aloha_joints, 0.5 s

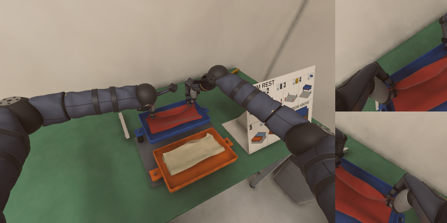R joints 69 22 -66 68 63 -59 17, 686 -65 130, -7 11 -99, 89 45 -1, 0, tips 12 32 124, 18 44 123, 6 45 63, -10 43 56, -22 42 51. L joints 80 29 -91 97 43 -83 101, 607 103 123, 5 -11 -99, -89 -45 1, 1, tips 15 -26 124, 19 -40 122, 7 -45 63, -10 -43 56, -22 -42 51. Torso joints 751. Base. Head 3 45. Camera 132 4 615, 71 4 -71, 5 -100 0
[1.393, 0.513, -1.597, 1.684, 0.755, -1.444, 1.764, 0.01, 0.015, -0.026, 0.124, 0.019, -0.040, 0.122, 0.007, -0.045, 0.063, -0.010, -0.043, 0.056, -0.022, -0.042, 0.051, 1.199, 0.385, -1.146, 1.182, 1.103, -1.037, 0.288, 0.00, 0.012, 0.032, 0.124, 0.018, 0.044, 0.123, 0.006, 0.045, 0.063, -0.010, 0.043, 0.056, -0.022, 0.042, 0.051, 0.751, 0.000, 0.000, 0.000, 0.053, 0.785]

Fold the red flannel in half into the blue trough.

[1.351, 0.501, -1.629, 1.590, 0.716, -1.348, 1.747, 0.00, 0.017, -0.042, 0.120, 0.020, -0.030, 0.117, 0.007, -0.045, 0.063, -0.011, -0.043, 0.056, -0.022, -0.041, 0.051, 1.163, 0.308, -1.152, 1.031, 1.093, -0.950, 0.213, 0.00, 0.018, 0.061, 0.112, 0.023, 0.021, 0.109, 0.006, 0.045, 0.063, -0.010, 0.043, 0.055, -0.022, 0.042, 0.051, 0.752, 0.000, 0.000, 0.000, 0.053, 0.784]
